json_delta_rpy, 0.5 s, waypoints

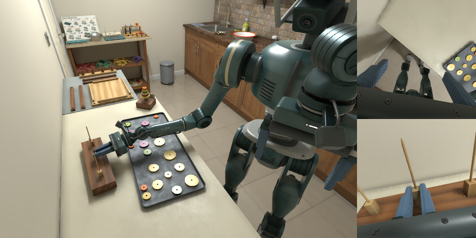R 522 -586 76, 90 -42 -15, -42 -91 0, 15. L 474 81 403, 0 0 -100, 0 -100 0, 110. Base. Camera 807 68 690, -65 -49 -57, -60 80 0

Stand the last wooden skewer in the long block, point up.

{"right": {"position": {"x": -0.1, "y": -0.1, "z": -9.4}, "rotation": {"roll": 0.0, "pitch": -0.1, "yaw": 0.3}, "grip": 0.27}, "left": {"position": {"x": 0.2, "y": 0.2, "z": -0.1}}}
